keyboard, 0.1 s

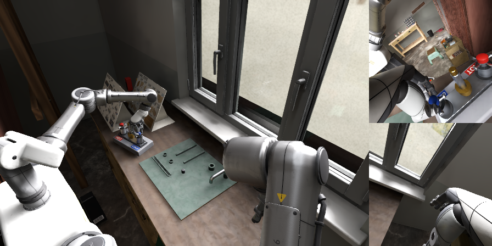R 194 466 307, 0 100 1, 96 0 27, 104, tips 9 -10 133, 25 112 135, 7 113 135, -11 113 131. L -317 780 1044, 0 100 -1, 70 1 71, 16, tips 16 -33 134, 27 -66 136, 7 -64 135, -11 -47 60. Base. Camera 1690, -3 57 82, 100 5 0

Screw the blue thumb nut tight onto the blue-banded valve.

L> thumb 0 4 1 index 0 -3 1 middle 0 -2 0
